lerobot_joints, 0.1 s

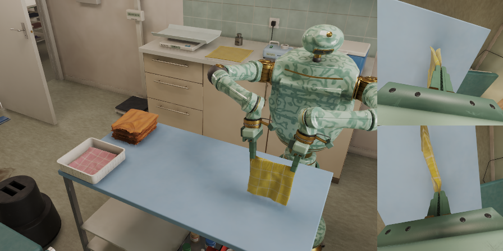R joints 112 29 -100 88 -108 88 -58, 573 -104 212, 19 16 -97, 98 0 19, 3. L joints 105 20 -90 81 -120 99 120, 576 59 209, 17 -11 -98, 98 0 17, 2. Torso joints 301. Base. Camera 1611 196 1001, -74 -42 -52, -49 87 -2
{"right_j1.pos": 112.0, "right_j2.pos": 28.5, "right_j3.pos": -99.9, "right_j4.pos": 87.6, "right_j5.pos": -108.3, "right_j6.pos": 87.5, "right_j7.pos": -57.9, "right_grip.pos": 2, "left_j1.pos": 105.4, "left_j2.pos": 19.6, "left_j3.pos": -90.4, "left_j4.pos": 80.6, "left_j5.pos": -120.5, "left_j6.pos": 99.5, "left_j7.pos": 120.1, "left_grip.pos": 2, "t1.pos": 301.5, "forward.pos": 0.0, "left.pos": 0.0, "turn_left.pos": 0.0}

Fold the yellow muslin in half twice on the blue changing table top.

{"right_j1.pos": 112.0, "right_j2.pos": 28.3, "right_j3.pos": -100.0, "right_j4.pos": 87.0, "right_j5.pos": -108.2, "right_j6.pos": 87.3, "right_j7.pos": -59.4, "right_grip.pos": 0, "left_j1.pos": 105.2, "left_j2.pos": 19.6, "left_j3.pos": -90.3, "left_j4.pos": 80.7, "left_j5.pos": -120.6, "left_j6.pos": 99.4, "left_j7.pos": 120.9, "left_grip.pos": 0, "t1.pos": 301.5, "forward.pos": 0.0, "left.pos": 0.0, "turn_left.pos": 0.0}
